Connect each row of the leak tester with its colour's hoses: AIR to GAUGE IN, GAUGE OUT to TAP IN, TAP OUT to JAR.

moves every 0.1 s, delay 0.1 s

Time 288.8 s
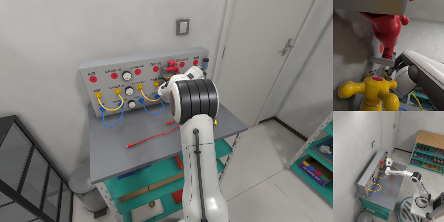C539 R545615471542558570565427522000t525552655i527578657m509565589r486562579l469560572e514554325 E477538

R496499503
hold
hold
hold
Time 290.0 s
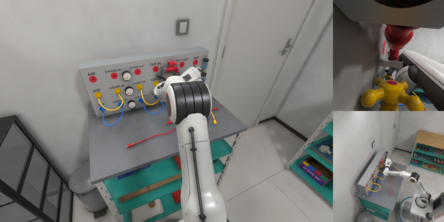C539 R543615473545554571570429510000t521553653i526579657m509565589r486562579l469560572e511558331 E477538

R496499507497497498500
R497497505496496497500
R497498505497497498500
hold
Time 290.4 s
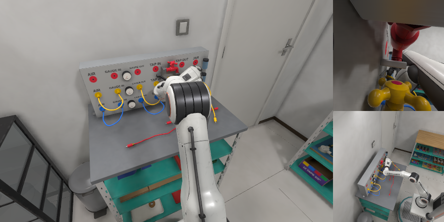C539 R542615474544555571568428513000t517554653i526579657m509565589r486562579l469560572e512558330 E477538

hold
hold
hold
hold
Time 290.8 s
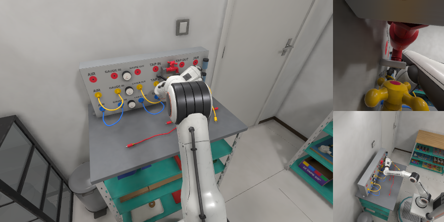C539 R542615474543555571568428514000t517554653i526579657m509565589r486562579l469560572e512557330 E477538

R500498501494495497500
R503497499490491494500t509519491i504480488
R503498498492493496500t503507497i501493496
Rt499500500i500501500
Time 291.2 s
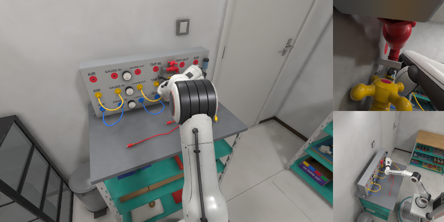C539 R543614473540560570562427527000t518553653i526579658m509565589r486562579l469560572e514554325 E477538

Rt499499500
Rt499498499i500501499
Rt500498499i500502499
Rt500498499
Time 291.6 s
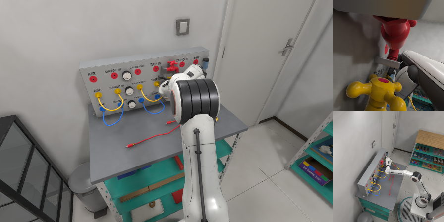C539 R543615473540560569562427528001t517551653i526581657m509565589r486562579l469560572e515554325 E477538

Rt500498500i500502500
R501499498501500500500t503499501i499502500m500498507r500497506l501498505
R502500494504498502500t505500502m500497510r500498505l500498504
R504501490508496505500t506500502i500501500m500498511r500497509l501497508
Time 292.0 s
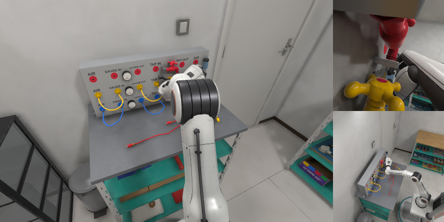C539 R543615473538559571563427527002t520549654i525584657m509562595r486559583l469558575e515553324 E477538

R505501488510495506500t504500501m500497506r500499506l501499504
R504501489509495506500m500499505r500500505
R503501493505497504500r500500503l501500502
R502499497502499501500r500500503
